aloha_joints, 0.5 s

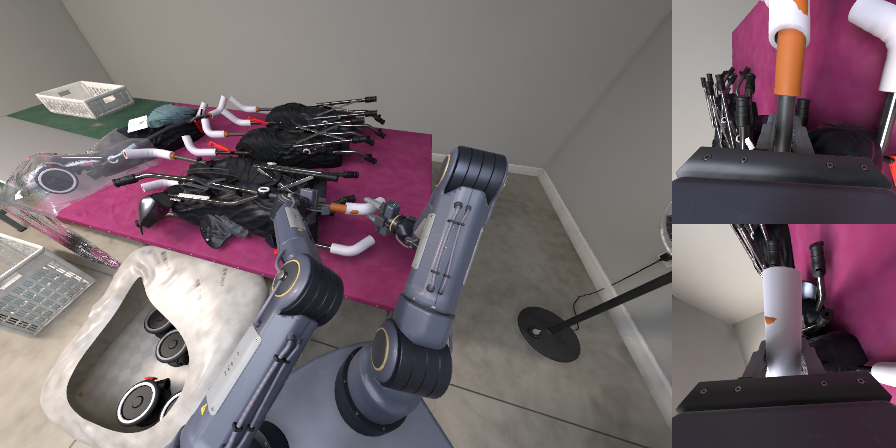R joints 36 34 -17 113 114 71 -58, 510 -427 945, 97 20 -12, -17 25 -95, 40. L joints -65 86 -66 65 -67 -45 17, 597 -286 948, 44 -69 -57, -42 40 -81, 19. Torso joints 494. Camera 40 -42 1506, 59 -32 -74, -48 -88 0
[-1.128, 1.502, -1.147, 1.133, -1.172, -0.790, 0.301, 0.18, 0.631, 0.598, -0.302, 1.964, 1.997, 1.246, -1.013, 0.36, 0.494]

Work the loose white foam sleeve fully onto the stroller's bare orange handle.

[-1.112, 1.516, -1.152, 1.088, -1.184, -0.778, 0.318, 0.09, 0.506, 0.457, -0.361, 1.930, 1.712, 0.920, -0.656, 0.00, 0.494]
